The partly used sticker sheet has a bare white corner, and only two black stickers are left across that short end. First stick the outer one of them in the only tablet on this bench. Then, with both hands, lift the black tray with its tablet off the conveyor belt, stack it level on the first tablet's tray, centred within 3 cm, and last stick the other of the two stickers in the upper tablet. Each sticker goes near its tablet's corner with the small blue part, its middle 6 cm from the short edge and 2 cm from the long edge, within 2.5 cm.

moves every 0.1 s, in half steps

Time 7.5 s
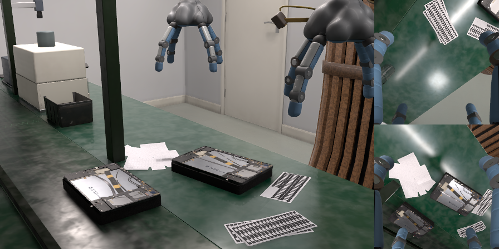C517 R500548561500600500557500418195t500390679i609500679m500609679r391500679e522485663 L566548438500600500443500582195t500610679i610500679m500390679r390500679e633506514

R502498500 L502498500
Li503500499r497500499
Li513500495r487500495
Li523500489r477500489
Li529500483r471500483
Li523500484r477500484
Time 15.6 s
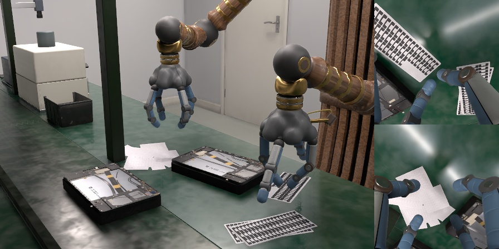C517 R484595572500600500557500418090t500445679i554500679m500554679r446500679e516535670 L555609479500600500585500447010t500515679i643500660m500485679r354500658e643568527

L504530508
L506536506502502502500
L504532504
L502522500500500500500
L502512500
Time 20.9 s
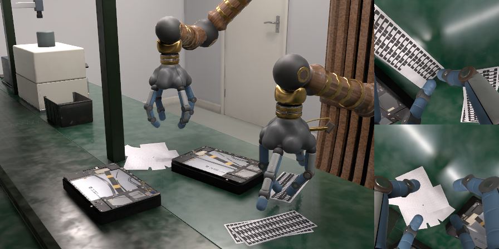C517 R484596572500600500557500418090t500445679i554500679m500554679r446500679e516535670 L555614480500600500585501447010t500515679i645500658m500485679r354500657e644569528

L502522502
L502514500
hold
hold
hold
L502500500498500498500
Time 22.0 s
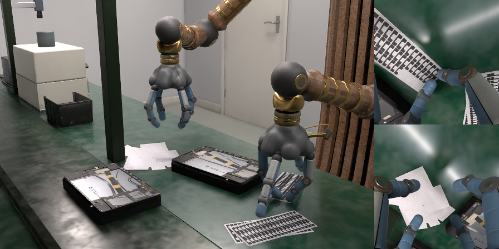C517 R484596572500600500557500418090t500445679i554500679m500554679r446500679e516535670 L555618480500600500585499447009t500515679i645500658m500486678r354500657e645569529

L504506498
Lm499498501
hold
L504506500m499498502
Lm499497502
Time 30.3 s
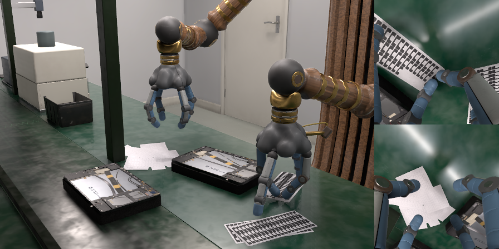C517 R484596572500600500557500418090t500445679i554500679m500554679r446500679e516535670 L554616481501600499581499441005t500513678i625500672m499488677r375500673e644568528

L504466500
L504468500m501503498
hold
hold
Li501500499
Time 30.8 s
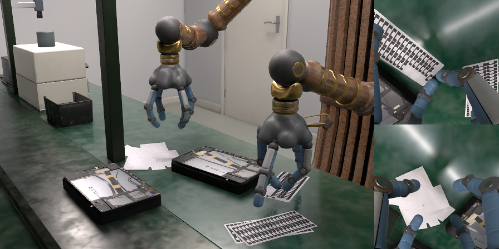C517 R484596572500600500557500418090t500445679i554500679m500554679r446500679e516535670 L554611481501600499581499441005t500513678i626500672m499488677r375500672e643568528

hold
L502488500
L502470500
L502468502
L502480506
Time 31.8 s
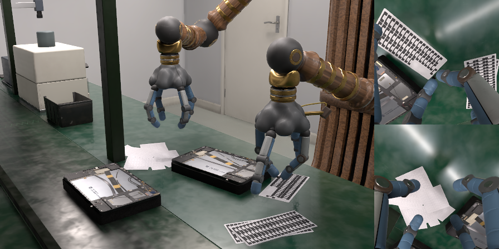C517 R484596572500600500557500418090t500445679i554500679m500554679r446500679e516535670 L553604484501600499580499441005t500513678i626500671m499488677r374500672e642568527

L498492508e505498474
L502496506e507498474
L498492508502502502500e505496472
L492488510e504494464
L492488510e506492456
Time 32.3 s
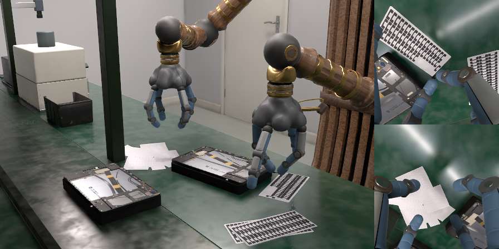C517 R484596572500600500557500418090t500445679i554500679m500554679r446500679e516535670 L551602486500600499580500440005t500513678i626500671m499488677r374500672e644567521

L502496508500502500500e512494455
L509502516e518494461
L500502542502504498500e507496476
L487500565502506498500e494496492
L478500577502508500500e488498495
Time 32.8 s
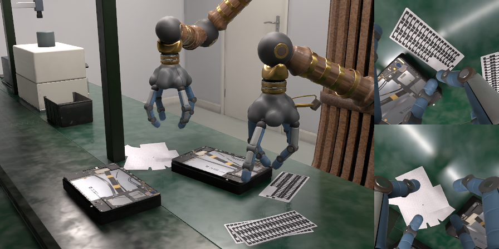C517 R484595572500600500557500418090t500445679i554500679m500554679r446500679e516535670 L549602497501600499578499438005t500513678i626500671m499488677r374500672e646566514

L478500577502506500500e486498497
L480500577500506500500e482498499
L480500577500508500500
L481502575502508502500
L481508567502506502500
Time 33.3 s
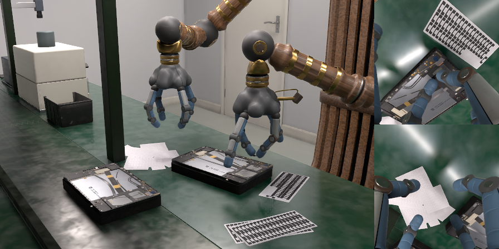C517 R484596572500600500557500418090t500445679i554500679m500554679r446500679e516535670 L543603518501600499574499433005t500513678i626500671m499488677r374500672e642566515

L490520544
L497526516
L502524502
L504516500
L504508500
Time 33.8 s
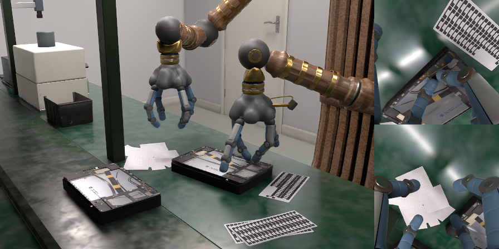C517 R484596572500600500557500418090t500445679i554500679m500554679r446500679e516535670 L542609522501600500573499432005t500513678i626500671m499488677r374500672e642566518

L502504498
L502502498
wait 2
Lr499500499
Lt500500499i506500497m501500499r493500496
Lt500504501i513500492m501495501r486500491
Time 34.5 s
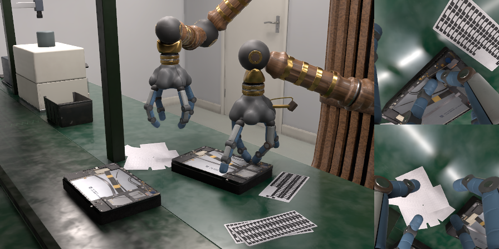C517 R484596572500600500557500418090t500445679i554500679m500554679r446500679e516535670 L542609522501600500573499432005t500513678i628500671m500488677r373500671e642567518

Lt500506501i516500489m500493502r482500487
Li512500490m500493502
Li508500493
Lt500502501i504500496r497500497
Lt500502501
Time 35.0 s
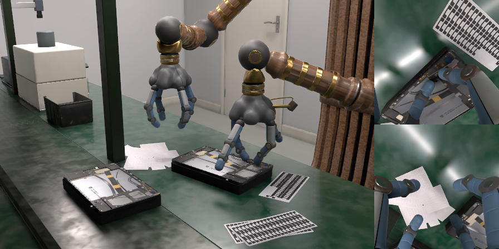C517 R484596572500600500557500418090t500445679i554500679m500554679r446500679e516535670 L542609522501600499573499432018t500519679i645500658m500481679r355500658e642567518

hold
hold
hold
L502492500
L504484500
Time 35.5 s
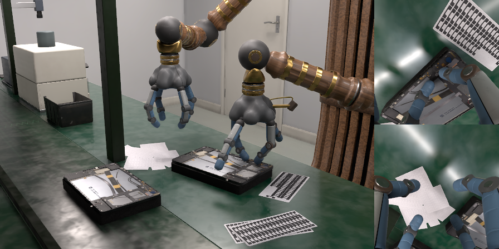C517 R484596572500600500557500418090t500445679i554500679m500554679r446500679e516535670 L542609522501600500573499432020t500520679i646500657m500481679r354500657e642567518

L508482496494500494500
L512486493488500489500t500499500e473478429
L514494493488500489500e472468405
L515502489492500490500e478470419
L510508492496500494500e482478447
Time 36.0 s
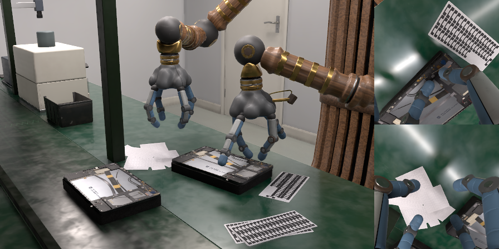C517 R484596572500600500557500418090t500445679i554500679m500554679r446500679e516535670 L544606520508599491573488432019t500519679i646500657m500481679r354500657e637561503

L506510496e491486468
L504512500e497492484
L502512502
L500512502
L500514504
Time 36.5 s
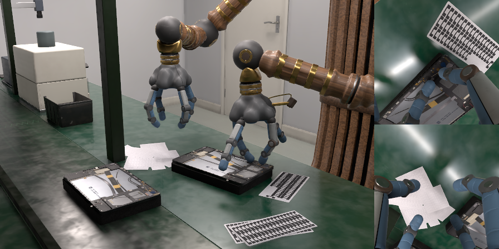C517 R484596572500600500557500418090t500445679i554500679m500554679r446500679e516535670 L544609520509599491573487433016t500519679i646500657m500484677r354500657e636560498

L500512502
Lm500494503
Lm500492505
L504504500m499491505
Ri498500500 Lm499490506
Ri492500502 Lm499489506
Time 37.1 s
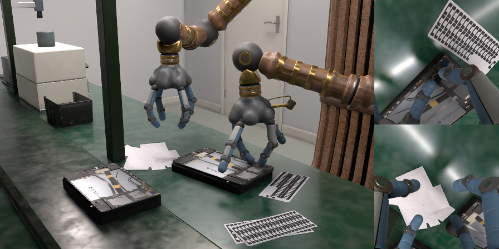C517 R484596572500600500557500418090t500445679i553500679m500554679r446500679e516535670 L544611520509599491573487433014t500519679i646500657m500486676r354500657e636560499

Lm499488506
Ri483500495 Lm499487506
Ri483500495 Lm499487506
Ri483500494 Lm499486507
Ri484500493 Lm499485507
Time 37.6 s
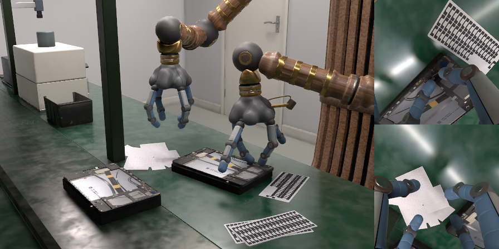C517 R484596572500600500557500418090t500445679i531500675m500554679r446500679e516535670 L544610520509599491573487433015t500519679i646500657m500485677r354500657e636560499

Ri484500492 Lm499484507
Ri485500492
Ri485500491 Lm499483507
Ri486500491
Ri487500491 Lm499482507
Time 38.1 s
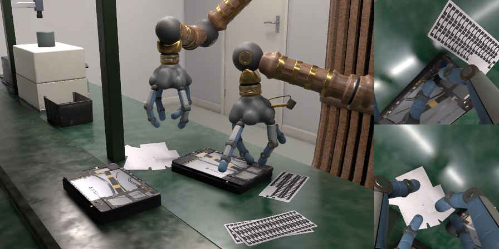C517 R484596572500600500557500418090t500445679i508500661m500554679r446500679e516535670 L544610520509599491573487433016t500519679i646500657m500483678r354500657e636560499

Ri489500492
Ri489500493 Lm499482507
R496492494498502502500i490500493 L502490502t500506500m499475507
R489484485496506504500i490500493 L502468502t500511500m499468506
R478482463494508504500i490500493 L489454485t500516500m500466502e473482473
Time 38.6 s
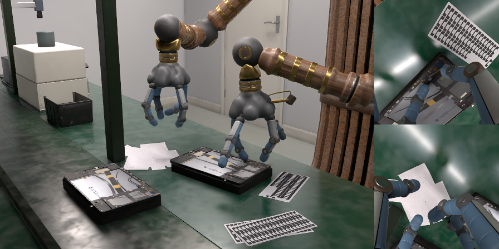C517 R482594569499600498555499416090t500445679i492500650m500554679r446500679e516535670 L544606520509599491573487433049t500527679i646500657m499459684r354500657e636560498

R465484438492510506500i491500493 L470450463500498502500t500517500m500483497e460470456
R463490432488514507500i491500492 L456460448504494510500t500517500m501495496
R471498441484518509500i491500491 L458476446507486520500t500517500m501498497
R476500447481520513500i493500493 L460486446509482526500t500516499m500494498
R476500447481522515500 L455488442509482530500m500494499
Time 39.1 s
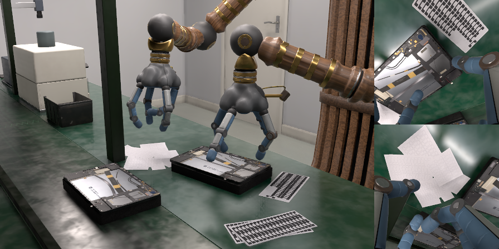C517 R473593552490599486542491410090t500445679i479500639m500554679r446500679e514537660 L531598506495600496580502440090t500554679i646500657m500445679r354500657e633556492

R473502441481522513500i498500498 L447492434509482532500t500505500
R469506433481520513500 L441496427509480530500
R465508430481520513500 L437498423507480530500e509496488
R465510430479522513500 L435498425507482530500
R465506434479522513500 L435496429507482532500
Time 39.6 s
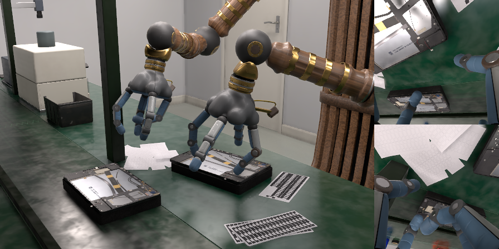C517 R463595534476593473524479405090t500445679i478500638m500554679r446500679e517541650 L513597486469595501586528457095t500557679i646500657m500442679r354500657e637556489

R467506440481522513500e506510464 L437496435507480532500
R462506446481522513500e504506466 L437496439509480532500
R460506448479520513500 L434498445509482532500
R454506450481520513500 L428498449507482530500
R448508450483518513500 L420498452505482528500
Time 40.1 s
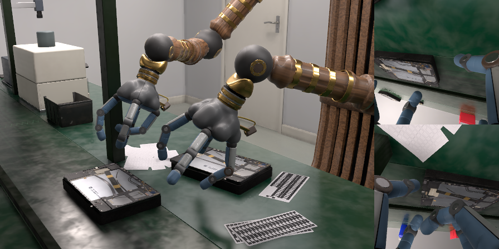C517 R450596518461585465509466406090t500445679i478500638m500554679r446500679e518543640 L493596470445583500581554475095t500557679i646500657m500442679r354500657e635555489

R440508455483518513500 L412496460505482526500
R435508467483518513500 L407496468507482528500e457478486
R435506475481520513500 L407496476507482530500
R435504479481520513500 L407496480505482530500
R445504485483518511500 L419498486505486524500
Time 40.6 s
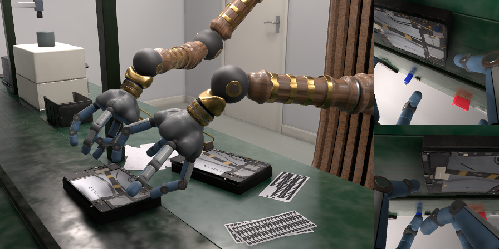C517 R432599509447575461497452412090t500445679i478500638m500554679r446500679e518543631 L467595462427568494568573491095t500557679i646500657m500442679r354500657e623550486

R456502490488512509500e493492478 L440498489503488520500
R476502495494508506500 L468498495501492512500
L490498502
R502496500
L502498502500500502500
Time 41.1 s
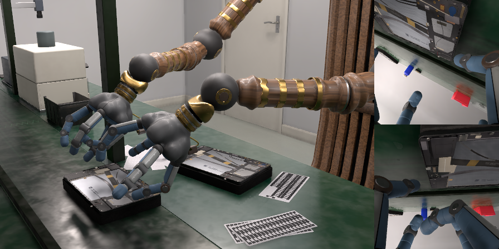C517 R427599508443572461494449414090t500445679i478500638m500554679r446500679e517542628 L460595461423563492563577495095t500557679i646500657m500442679r354500657e618548487

hold
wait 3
R502498502 L502498502
hold
hold
R502500500
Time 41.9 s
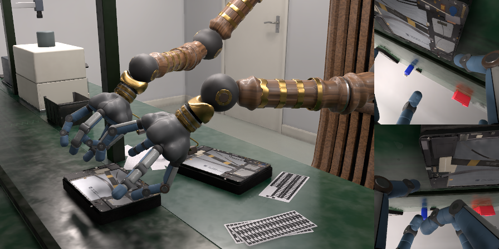C517 R427599508443572461494449414090t500445679i478500638m500554679r446500679e517542628 L460595461422562492563578495095t500557679i646500657m500442679r354500657e618548487

R502508502 L504508500
R504520504498500500500 L504520500
R504534504 L502534502
R502540502 L502540502
R502534500 L504534502
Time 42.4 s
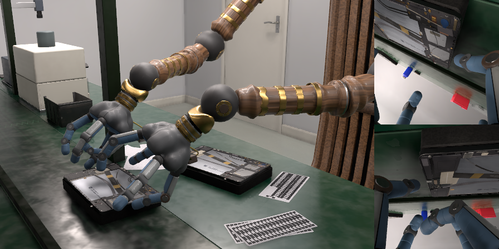C517 R427606509443572460494448415090t500445679i478500638m500554679r446500679e519543627 L460602461422562492563578495095t500557679i646500657m500442679r354500657e617548488

R504524502 L504524502
R506514500498498504500 L500514504498500500500
R510506496496494506500 L498506508
R516500497494490508500 L498502510498500500500
R518496495494486510500 L495500514496500500500
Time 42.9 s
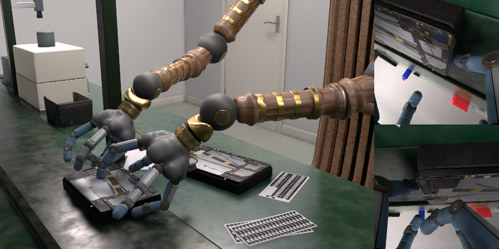C517 R429610508442569456499446416089t500445679i478500638m500554679r446500679e522546629 L459606462422562491563578494095t500557679i646500657m500442679r354500657e616548489

R520498495491484512500 L493498516496500500500
R518496495489484512500 L493498516496500500500
R518496495492484510500 L493498516496500500500
R518498495492484508500 L493498516
R518498493492486508500 L493498516498498500500
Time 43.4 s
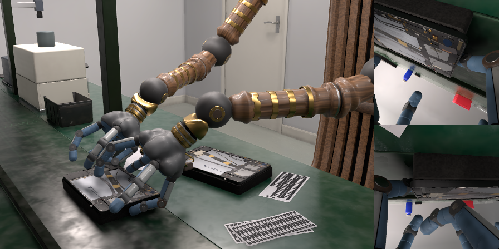C517 R433609506443559443517441421092t500443680i478500638m500554679r446500679e526549635 L457606465423563489563577491097t500559679i646500657m500442679r354500657e614548491

R516500493492490506500 L493500518
R514500493494494502500
hold
Lt500497499
Lt500496499
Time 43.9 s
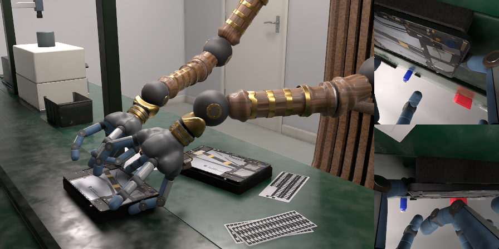C517 R434609506444556438523439424093t500441680i478500638m500554679r446500679e527550637 L457606466423563487564576490097t500559679i646500657m500442679r354500657e613548492

hold
R506500496
L500498508e492502508
Lt500496500e491506520
L500498506502500502500e489508524
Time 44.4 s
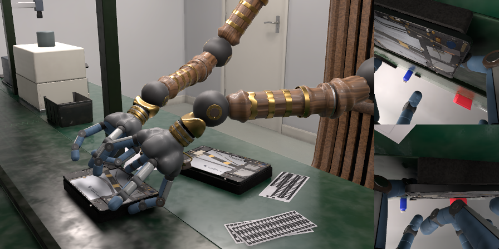C517 R435609506444556438523439424092t500443680i478500638m500554679r446500679e527550637 L457607466423563488564576490096t500558679i646500657m500442679r354500657e613549494

Re490494496 Le489506524
Le489504524
Le489504524
R506494496 L500492506
R506486496 L500484506
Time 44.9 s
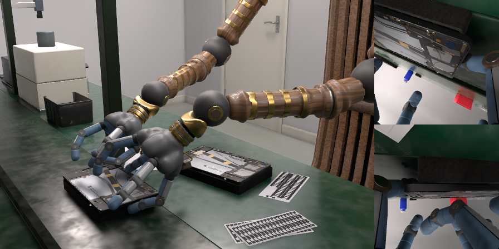C517 R435609506445556438523439424093t500442680i478500638m500554679r446500679e526550638 L456606467423563488564576490096t500558679i646500657m500442679r354500657e612552500

R506474496 L500472506
R506464496 L500462506500498502500
R510452498 L504452508
R516444501 L509446512498500500500
R532450507498498500500 L527450519498498500500t500496499
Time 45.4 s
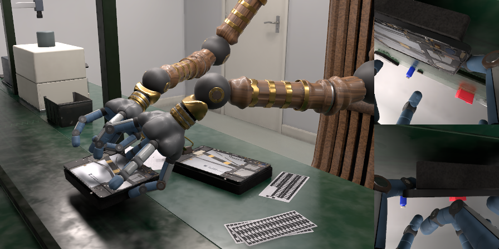C517 R436598506445556438523438425095t500440680i478500638m500554679r446500679e525549641 L458595468423563486564576489096t500558679i646500657m500442679r354500657e614553500

R549462514500496500500 L549460528500494500500i499500501
R563476521500494500500e524514535 L564476537500492502500
R567486523498494500500 L568486539500492502500
R569494525498494498500 L570496541502494502500
R571498523500494498500 L570498539502494502500t500495499
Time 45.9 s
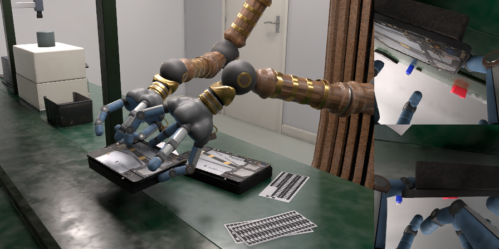C517 R452594513448555435527438426095t500440680i478500638m500554679r446500679e535554651 L476591477424562482564576492096t500558679i645500658m500442679r354500657e628562512

R573498523500494498500 L570498541500492500500
R573496523500494498500 L570496541500492500500i500501500
R573496523500494498500 L570496541502492502500
R573498523500494498500 L570498541502492502500
R573498523500494498500 L570498541500492500500
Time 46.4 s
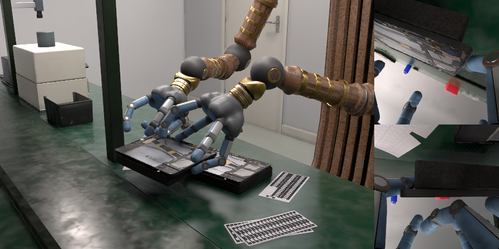C517 R470594521451555432531439428096t500439680i478500638m500554679r446500679e548559662 L495591486425562478565576496096t500558679i645500658m500442679r354500657e644569529

R573498523500492498500 L568498541500492500500
R573498523500492498500 L568498541502492502500t500495500i501500500
R573498523500494498500 L570496541502492502500
R573496523498494498500 L570496543500492502500
R573496523498494498500e502482548 L570498543500492502500i502501498
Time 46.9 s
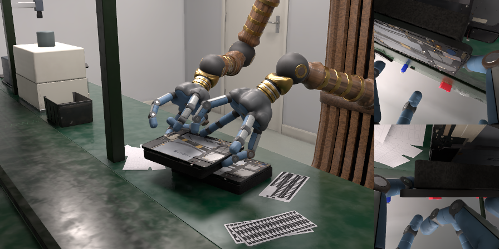C517 R487594529455555429536439430097t500438680i478500638m500554679r446500679e554557676 L515591496426562474565576499096t500558679i645500659m500442679r354500657e660570549

R573498521500494496500e480470551 L568498541502492500500t500494499i504501496
R571498521500494496500e464462548 L566498539502492500500
R565504519500494498500e466464542 L558504537502492502500i502501498e558486545
R559510515500494498500e474472533 L552512534502492502500e559488523
R546518508e489486518 L535520526e544492510
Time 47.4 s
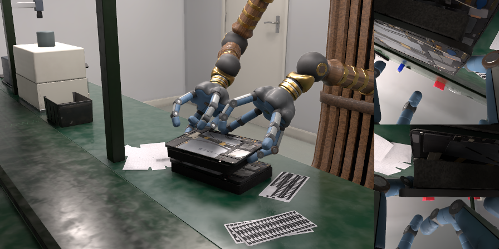C517 R503595536459555427540439431097t500437680i478500638m500554679r446500679e548548689 L531592504428563470565576503096t500558679i645500658m500442679r354500657e676566563

R530528501 L515528515i501501499
R516526495 L502526508i504501496
R512518493e494500494 L498520506t500494498
R510510494e490498496 Li501500499
L498502506i499499501
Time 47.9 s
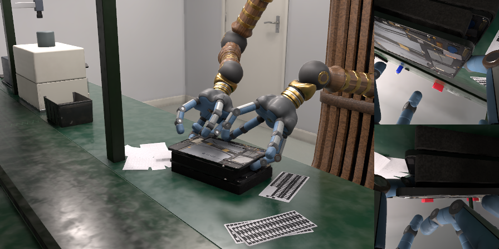C517 R504601536459556427540439431095t500440680i478500638m500554679r446500679e547547689 L532598505428563470565576503095t500557678i646501658m500442679r354500657e679565564

Lt500494499
Li499499501
hold
R506500494 L500498502506498504500
R506502496 L502500498508498504500t500495500
R502504500 L504500494508498504500i501501499
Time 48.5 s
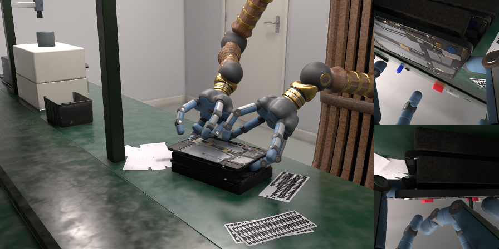C517 R504601536460556427540439431093t500442680i478500638m500554679r446500679e547548689 L533598505427563472564576505093t500555679i645500659m500442679r354500657e680566564

R498504504 L508498492508500504500
R492502510 L513498489508500504500t500497500i501500499
R487500513 L519498483t500499500
R483498517 L523498481
R479496519 L523498481502500502500t500504500i502500498
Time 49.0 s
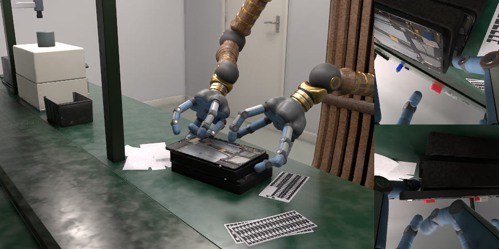C517 R501602539460556427539438432089t500446679i478500638m500554679r446500679e546546691 L537598501426562474563578508091t500553679i644500659m500442679r354500657e681565564

R481492519 L521492481t500504500
R485488517 L521488481
R492478510 L515480489
R498468504 L506470494t500501500
R502456500 L502454500
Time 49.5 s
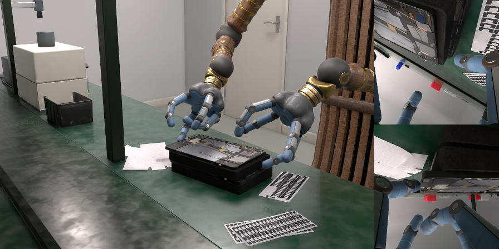C517 R498596543460556427539438432089t500445679i478500638m500554679r446500679e542541695 L540593498426562475562578509095t500557679i644500659m500442679r354500657e683565565

R502446500 L502446500
R502460500 L502460500
L502484498
hold
hold
hold
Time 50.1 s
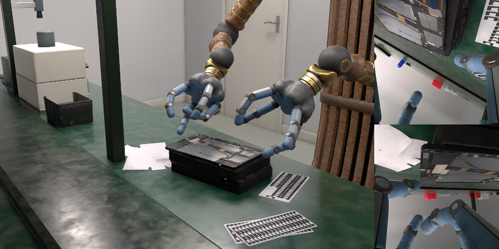C517 R498590542460556427539438431089t500445679i478500638m500554679r446500679e539539696 L540586498426562475562578509095t500557679i644500659m500442679r354500657e682565564

hold
hold
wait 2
R499492512 L504504494500504494500t500496500i502500498m500504500
R497486526 L506508490499508488500t500490500m500510500
R496482538 L509510486499514482500t500488500m500512500
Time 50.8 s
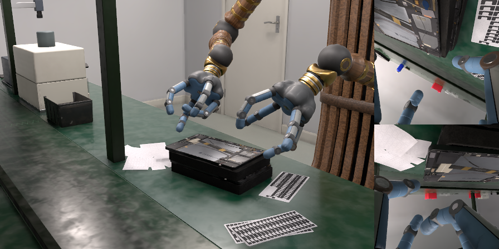C517 R497588546460556427539438431089t500445679i478500638m500554679r446500679e539537699 L540588497429566477567574505083t500551679i643500660m500448679r354500657e680566562

R494478546 L511514486499518478500t500488500m500512500
R492476550 L511516482499518476500t500488500m500512500
R494476550 L511514482499518476500t500488500m500512500
R494476550 L511514482499518474500t500488500m500512500
R494476552 L511514482499520474500t500488500m500512500
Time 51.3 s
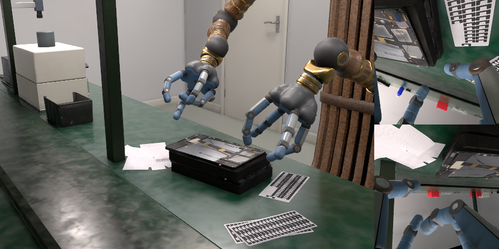C517 R494582560460556427539438431089t500445679i478500638m500554679r446500679e540526711 L543593493442581488582557491045t500531679i643500660m500466679r354500657e671569552

R494476550 L511516482499520476500t500488500m500512500
R494478548 L511516482499518476500t500488500m500513500
R494482538 L509516484499518474500t500489500m500513500
R497486526 L509514484499518474500t500495500m500506500
R499492512 L509516482499518476500m500504499
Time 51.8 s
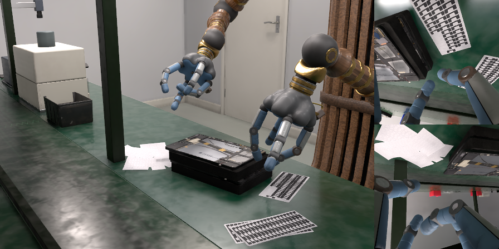C517 R492577570460556427539438431089t500445679i478500638m500554679r446500679e541516721 L546598489461592496589537475015t500516679i643500660m500482680r354500657e659570541

L509516482499518476500t500494497i501500499m500510495r502500502
L509516482499518476500t500499500i503500497m500503500r499500500
L511516484499518476500t500496498i502500498m500506497r501500502
L511516484497518474500t500492495i499500501m500512493r507500506
L509516484497518474500t500502501i505500496m500498501r501500500
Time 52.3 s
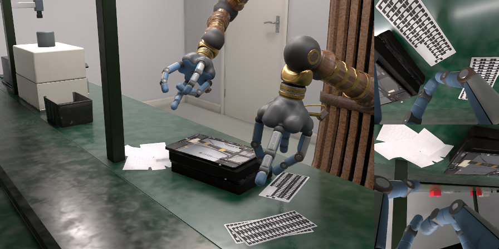C517 R492577571460556427539438431089t500445679i478500638m500554679r446500679e541515721 L549603484483599499590515459000t500509675i642500662m500493674r360500662e648569532

L509516484499518476500i505500496r497500497
R502498500 L509516484499518478500t500505503i504500496r491500492
L509512488499514482500
L506508492499510486500r495500496
hold
